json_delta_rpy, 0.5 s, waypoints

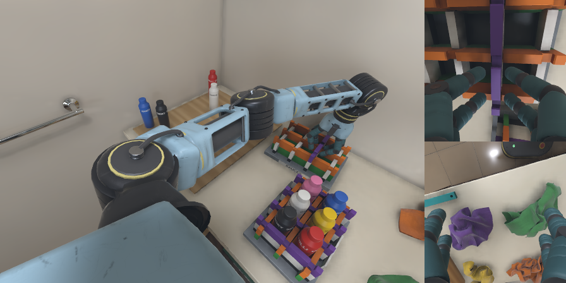R 379 -286 1163, 0 0 -100, 0 100 0, 112, tips 19 -66 131, 19 66 131, -19 66 131, -19 -66 131. L 618 293 984, -4 10 -99, 31 -94 -11, 22, tips 19 19 131, 19 -19 131, -19 -19 131, -19 19 131. Base. Head 62 45. Camera 93 71 1454, 33 62 -71, 88 -47 0

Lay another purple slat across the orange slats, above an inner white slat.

{"right": {"position": {"x": -0.3, "y": -0.3, "z": 0.0}}, "left": {"position": {"x": -39.1, "y": 22.2, "z": 48.4}, "rotation": {"roll": -0.8, "pitch": -0.1, "yaw": 9.2}, "grip": 0.19, "thumb": {"thumb_x": 0.0, "thumb_y": -0.4, "thumb_z": 0.1}, "index": {"index_x": 0.0, "index_y": 0.1, "index_z": 0.1}, "middle": {"middle_x": 0.0, "middle_y": 0.1, "middle_z": 0.1}}, "base": {"forward": -0.1, "left": 0.2, "turn_left": 0.0}}
